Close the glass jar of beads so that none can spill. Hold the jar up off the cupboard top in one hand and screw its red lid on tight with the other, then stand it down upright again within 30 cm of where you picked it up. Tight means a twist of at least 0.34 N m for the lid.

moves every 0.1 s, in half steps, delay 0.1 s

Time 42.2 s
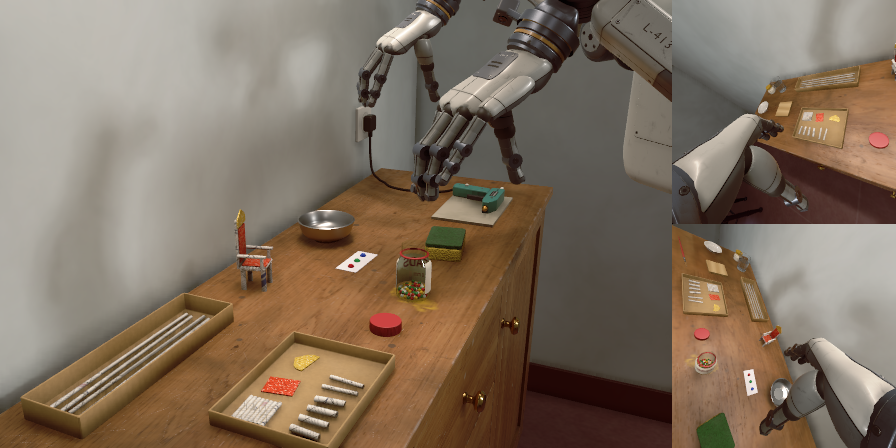C520 R528545527500600499406500467096t515488623i521606624m504606625r487607622l472604602e588493593 L535551425500600500594500533096t515512623i521394624m504394625r487393622l472396602e606539399

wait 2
Li501500500r500511501l500502501
Li502500500m501500500r500542494l502524507
Lm502500500r502564467l506554496
Li502500500r503552448l507562468
Lr502525456l504539454
Ll502512462
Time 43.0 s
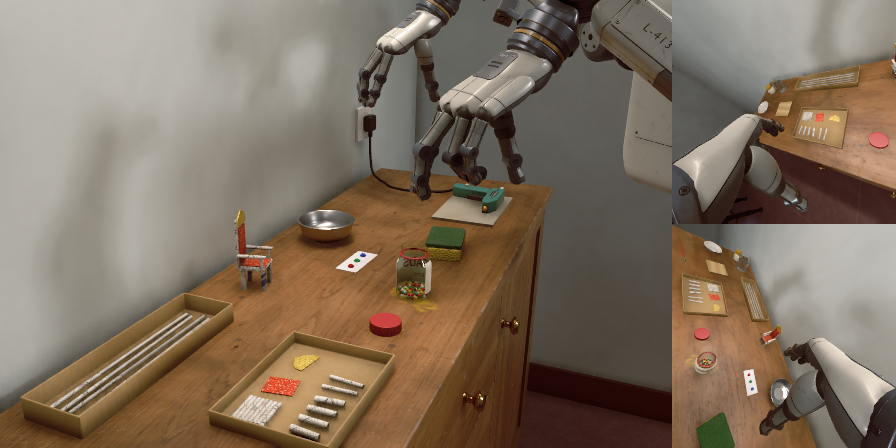C520 R528545527500600499406500467096t515488623i521606624m504606625r487607622l472604602e588493593 L535551425500600500594500533096t515512623i523395624m506394625r489456592l477449599e606539399

hold
Rt500501500i500499500m500499500r500499500l500499500 Lt500499500i500501500m500501500r500499495l501500494
R493514507490502500500t500512501i500488501m500488500r500488500l500491505 L492510516500498500500t500488501i500515501m500512500l500500498
R481538521476506497500t500511501i500493501l500492504 L479526542500496500500
R476550522472508498500t500508501i500494501m500495500r500495500 L473536556500494500500t500486501i500513500m500512500
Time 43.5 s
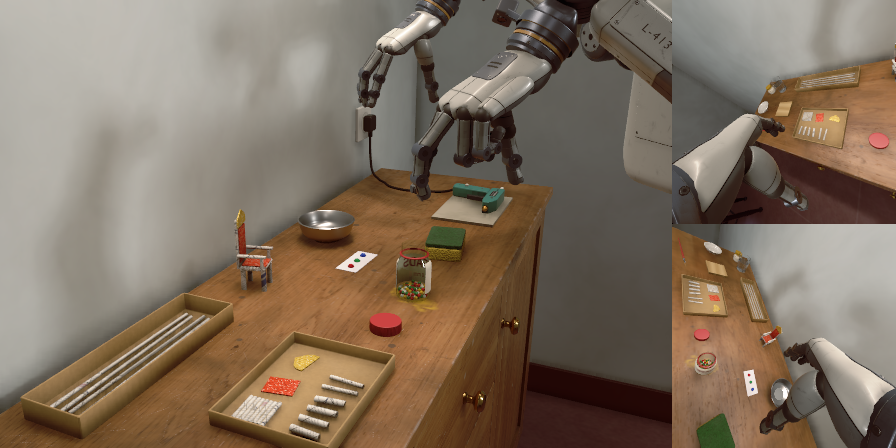C520 R527546528500600496406499467096t515491624i521602625m504603625r487604622l472602603e588495595 L535552426500600501594500533096t515509624i524399625m506397625r490460568l479461560e605539400

R484544509476506497500i500499500m500501500r500497500l501497501e500614527 L477534551500494500500t500494500i500504500m500505500
R493536500482504498500t500506501i500495500m500499500e491636509 L482528540500494500500t500495500i500502500m500505500
R493536500483504497500t500501500i500497500m500497500e497642500 L481528538500494500500t500496500i500502500m500501500r500500499
R493548497479506495500t500509501i500498501 L475536547500494500500t500498500i500501500m500503500
R496564488472508495500t500498500i500501500m500500499 L470552561500492500500
